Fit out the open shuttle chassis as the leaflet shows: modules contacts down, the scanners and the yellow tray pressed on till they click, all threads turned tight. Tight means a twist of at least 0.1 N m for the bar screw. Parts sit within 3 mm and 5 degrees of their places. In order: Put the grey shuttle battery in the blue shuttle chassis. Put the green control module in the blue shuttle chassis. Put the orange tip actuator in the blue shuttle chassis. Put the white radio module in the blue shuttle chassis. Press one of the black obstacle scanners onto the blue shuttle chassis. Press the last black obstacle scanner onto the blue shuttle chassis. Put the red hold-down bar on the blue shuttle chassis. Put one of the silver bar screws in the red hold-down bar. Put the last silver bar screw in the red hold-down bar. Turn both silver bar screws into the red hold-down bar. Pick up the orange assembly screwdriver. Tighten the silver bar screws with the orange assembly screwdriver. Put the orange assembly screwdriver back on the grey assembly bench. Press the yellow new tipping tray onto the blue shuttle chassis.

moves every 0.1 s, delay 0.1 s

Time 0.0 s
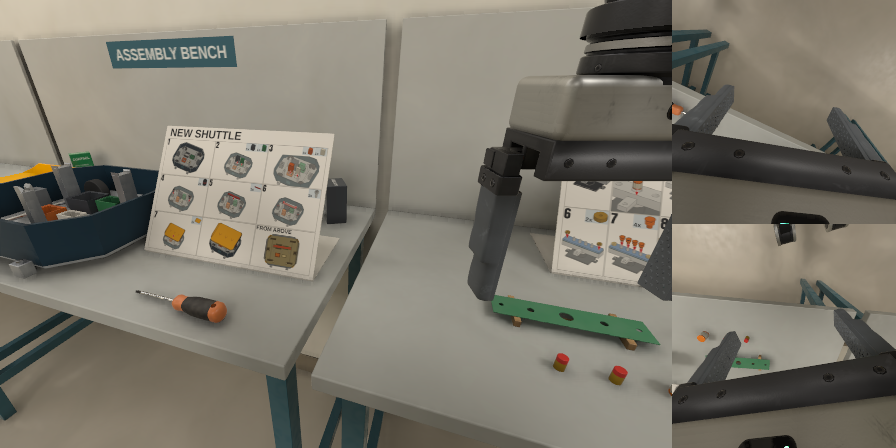C525 R539532294500600500400500501110e603490262 L368542314500600500400500500110e436500295 E500525

hold
R500498500 L500498500
R500493500e500493500 L500493500e500493500
R500487500e500486500 L500487500e500486500
R500482500e500481500 L500481500e500481500
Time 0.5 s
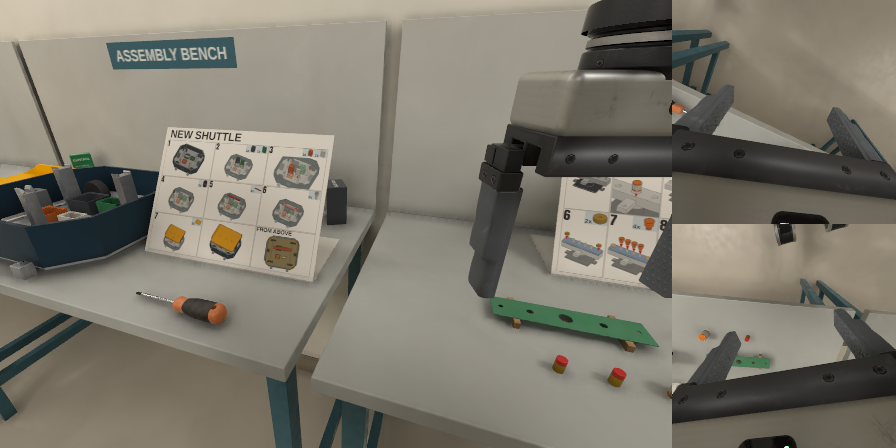C525 R539531294500600500400500501110e603490262 L368542314500600500400500500110e436500295 E500525

R500477500e499479500 L500477500e499479499
R500475500e499479500 L500475500e499478499
R500478500e500480500 L500478500e500480500
R500480500e500480500 L500480500e500480500
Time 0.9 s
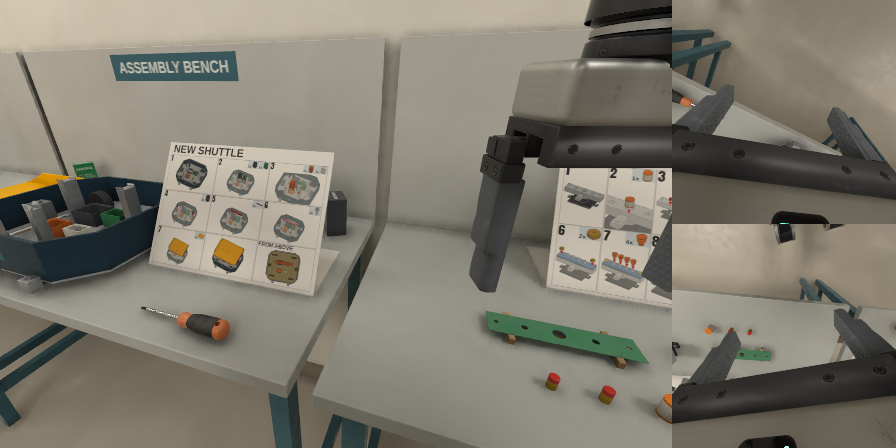C525 R539530294500600501400500501110e603489262 L368540314500600500400500501110e436500295 E500525

R500481500e500480500 L500481500e500480500
R500480500e500480500 L500480500e500480500
R500480500e500480500 L500480499e500480500
R500480500e500480500 L500481500e500480500
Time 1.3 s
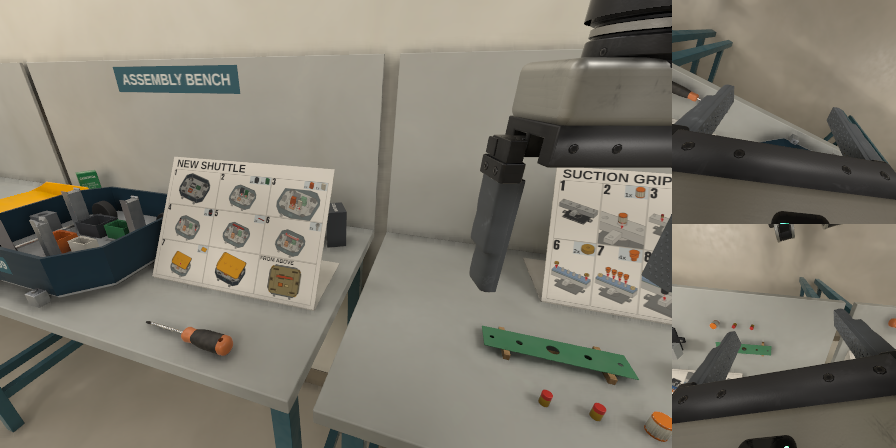C525 R539530294500600500400500501110e603490262 L368540314500600500400500501110e436501295 E500525

R500480500e500480500 L500480500e500480500
R500481500e500480500 L500481500e500481500
R500481500e500480500 L500481500e500481500
R500481500e500481500 L500481500e500481500
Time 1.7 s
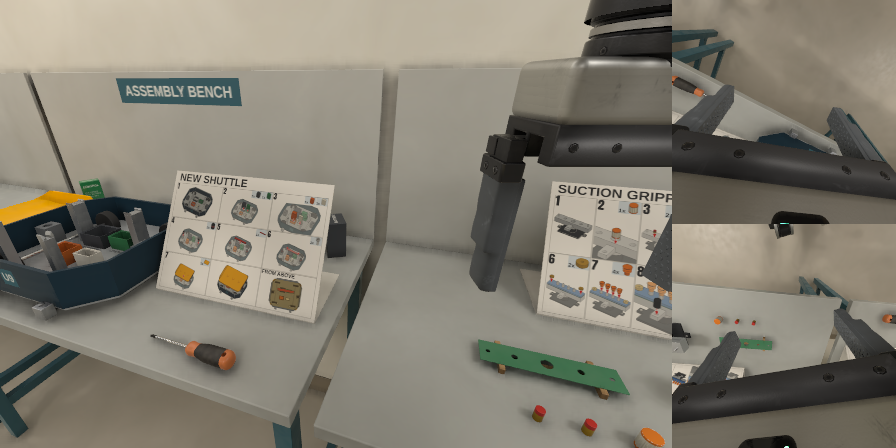C525 R539530294500600500400500501110e603490261 L368541314500600500400500500110e436501295 E500525

R500482500e500481500 L500482500e500481500
R500485500e501482501 L500485500e501482501
R500491500e501486501 L500491500e501487502
hold
